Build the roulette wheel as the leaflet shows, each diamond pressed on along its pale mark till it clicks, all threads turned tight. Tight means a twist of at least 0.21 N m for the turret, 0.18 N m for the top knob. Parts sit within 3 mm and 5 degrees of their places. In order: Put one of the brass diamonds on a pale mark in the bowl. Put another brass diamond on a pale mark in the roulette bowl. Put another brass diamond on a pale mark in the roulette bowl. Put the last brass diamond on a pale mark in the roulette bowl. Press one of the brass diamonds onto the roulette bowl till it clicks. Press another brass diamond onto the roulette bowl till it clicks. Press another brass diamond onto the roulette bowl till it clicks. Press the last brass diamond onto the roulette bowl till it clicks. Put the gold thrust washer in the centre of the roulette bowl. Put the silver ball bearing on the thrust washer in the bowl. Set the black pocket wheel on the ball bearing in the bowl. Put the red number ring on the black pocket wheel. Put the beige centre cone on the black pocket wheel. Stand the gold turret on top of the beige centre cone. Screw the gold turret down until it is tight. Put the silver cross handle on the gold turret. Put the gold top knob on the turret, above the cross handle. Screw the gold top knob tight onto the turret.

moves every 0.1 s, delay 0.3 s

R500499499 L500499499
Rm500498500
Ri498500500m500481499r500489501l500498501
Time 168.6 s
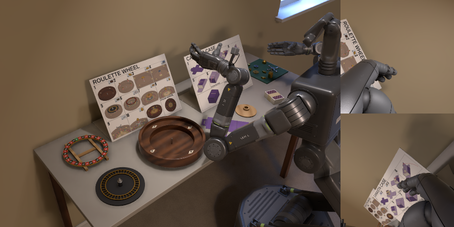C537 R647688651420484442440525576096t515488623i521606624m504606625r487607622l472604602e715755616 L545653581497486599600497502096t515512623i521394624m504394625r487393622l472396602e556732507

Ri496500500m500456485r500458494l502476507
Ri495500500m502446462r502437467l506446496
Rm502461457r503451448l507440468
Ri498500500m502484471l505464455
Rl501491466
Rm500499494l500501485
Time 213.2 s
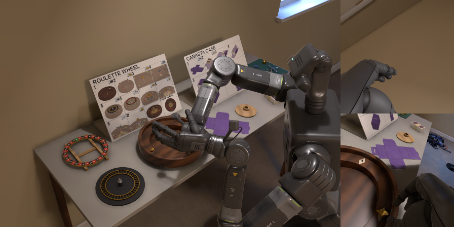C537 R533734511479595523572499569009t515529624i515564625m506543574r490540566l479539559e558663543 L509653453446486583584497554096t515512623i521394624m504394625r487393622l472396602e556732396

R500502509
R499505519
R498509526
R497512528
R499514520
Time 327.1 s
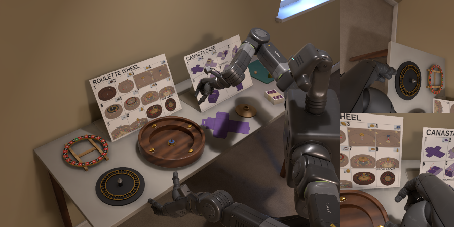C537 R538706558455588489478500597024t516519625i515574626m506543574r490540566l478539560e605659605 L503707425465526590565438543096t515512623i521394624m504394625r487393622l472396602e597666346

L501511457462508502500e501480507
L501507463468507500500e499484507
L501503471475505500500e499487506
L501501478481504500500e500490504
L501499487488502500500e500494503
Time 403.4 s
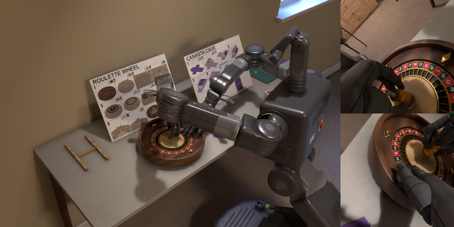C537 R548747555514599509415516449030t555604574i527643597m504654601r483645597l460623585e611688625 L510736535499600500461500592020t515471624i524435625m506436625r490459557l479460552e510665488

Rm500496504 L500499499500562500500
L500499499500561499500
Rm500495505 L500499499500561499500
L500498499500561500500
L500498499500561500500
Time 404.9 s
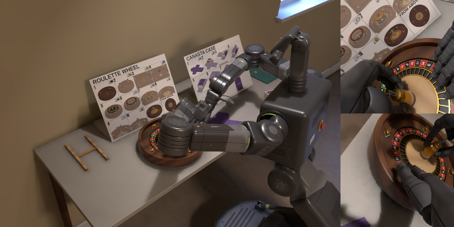C537 R548747555514599509415517449029t555604574i527643597m504651604r483645597l460623585e611688625 L510736535499600499553499415020t517471624i524435625m506436625r490458556l478458551e512661441

Rm500501499
Rm500501498
Rm500499500
Rm500495504 Lt500492498i499505499m500503499
Rm500500499 Lt500497499i500502499m500501499
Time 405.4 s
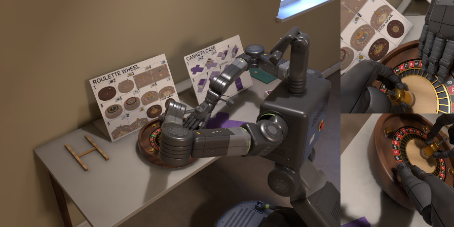C537 R548747555514599509415517449029t555604574i527643597m504653603r483645597l460623585e611688625 L509736535500600500525500403020t515471624i524435625m506436625r490457556l478458551e512665436

Rm500501497 L501498500500499500500t500501500i500499500m500499500
Rm500501496 L501499500499495500500t500501500i500499500m500499500
Rm500501496 L501499500499490500500t500502500i500498500m500498500
Rm500500497 L502499500499478500500t500502500i500498500m500498500e496507505
Rm500501497r499501499e499501500 L502499500500465501500t500505500i500495500m500494500r500500501l500500501e494512510
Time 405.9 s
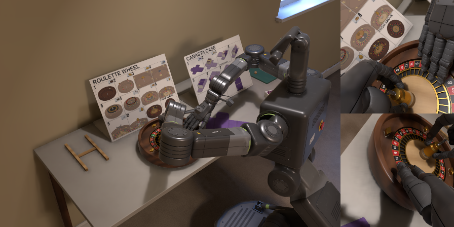C537 R548747555514599509415517449029t555604574i527643597m504652605r483645597l460623585e611688625 L509736535500600500526500403022t515471624i525433625m506435625r490457556l478458551e512665436

Rm500501501 L502499501501454501500t500506500i499495500m500494500r500502503l501502503
Rm500501501r499500499 L501497501501448501500i499497500r500501503l500501503
Rm500500502 L501498501500444501500r500502506l500502505
Rm500499501r500501499 L501499501500442501500r500501505l500501503e491493559
Rm500500501r500500499 L501499501500442501500r500501505l500500503
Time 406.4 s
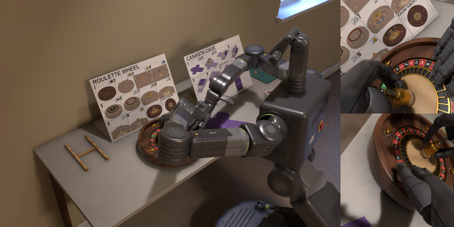C537 R548747555515599509415517450030t555604574i527644597m504653600r482647596l460623585e610688625 L509736535500600499564499423033t515477624i524428625m506429625r490458558l478459552e510668440

L501499500500442500500r500500502l501500502
L502499500499442500500r500500502e503493556
Rm500498502 L502500500499441500500e511477557
Rm500497503 L502499500499441500500l500500501e514474550
Rm500498502r500500501 L501498500499441500500e514480541
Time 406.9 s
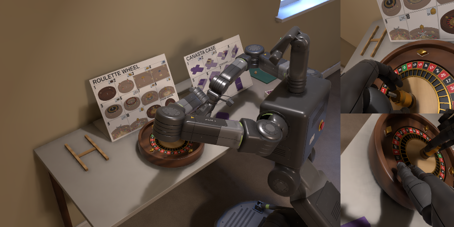C537 R548747555514599509415517449030t555604574i527643597m504654602r482645597l460623585e610688625 L509736535500600501600500506037t515479624i524427625m506427625r490460565l478460558e507667466

Rm500500499 L501498500500442500500
Rm500501498 L500498499500442500500e508496524
L501499499500443500500
Rr501499501 L500498500500443501500
Rm500499501 L502500499500442500500
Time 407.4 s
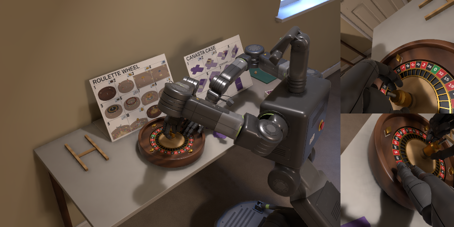C537 R548747555514599509415517449030t555604574i527643597m504653602r482645597l460623585e610688625 L509736535500600500550501587037t515479624i524427625m506427625r490460566l478461559e511659487

Rm500500501 L501500499500442500500e495510492
Rm500500501r500500499 L500499499500443500500
L500498500500443501500
L501499499501443501500
Rm500499500r500500501 L501499499501442501500
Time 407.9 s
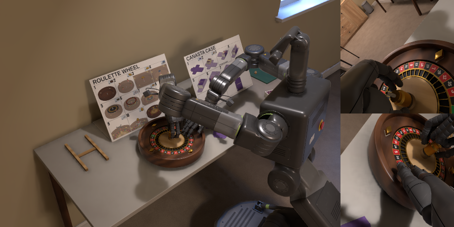C537 R548747555514599509415517449030t555604574i527643597m504654601r483645597l460623585e611688625 L510736535500600499457501590037t515479624i524427625m506427625r490460566l478461559e511663489

L501499499501442500500
Rm500500499 L501499499501442500500
Rm500499501 L501499499500442500500
Rr500499501 L501498499500442501500
Rr500498501 L502498500501443501500e504497449
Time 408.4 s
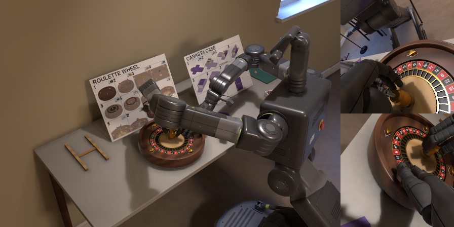C537 R548747555514599509415517449030t555604574i527643597m504653601r482646597l460623585e611688625 L509736535499600499401499516037t515479624i524427625m506427625r490460566l478461559e508665474

Rm500499502 L502499499501443501500e507502449
Rr500500499 L502499499501447500500e508504456
Rm500500501r500499500 L502498500501454500500e508503465
Rr500501500 L502498501501467500500
Rm500501499r500500501 L502498501501483500500
